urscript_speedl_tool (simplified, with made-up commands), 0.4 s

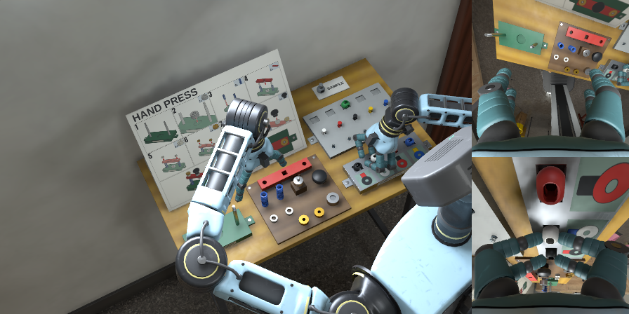R 200 1448 874, -35 93 -13, 43 3 -90, 15, tips 19 -16 109, 19 16 108, -19 13 108, -19 -14 108. L -83 1214 717, 0 100 0, 77 0 64, 112, tips 19 66 131, 19 -66 131, -19 -66 131, -19 66 131. Base. Camera 1458, -9 84 53, 99 11 0

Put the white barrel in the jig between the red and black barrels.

right: speedl(in_tool([-0.002, 0.002, -0.001, 0.00, 0.00, 0.00]), a=5)
right: rq_move(226)
right: set_thumb([0.000, 0.000, 0.000])
right: set_index([0.000, 0.004, 0.003])
right: set_middle([0.000, 0.000, 0.000])
right: set_ring([0.000, 0.000, 0.000])
left: speedl(in_tool([0.000, 0.000, 0.000, 0.00, 0.00, 0.00]), a=5)
left: rq_move(0)
left: set_thumb([0.000, 0.000, 0.000])
left: set_index([0.000, 0.000, 0.000])
left: set_middle([0.000, 0.000, 0.000])
left: set_ring([0.000, 0.000, 0.000])
set_base([0.000, 0.000, 0.000])
